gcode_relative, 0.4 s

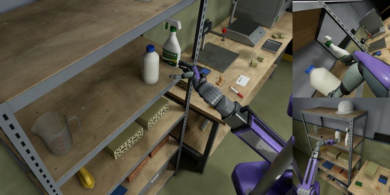R 412 511 589, 50 86 -9, 87 -50 0, 93, tips 15 -10 122, 21 104 119, 4 105 123, -12 105 120, -28 102 98. Camera -466 726 1300, 70 -6 -71, -8 -100 -1

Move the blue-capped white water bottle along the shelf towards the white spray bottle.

M2
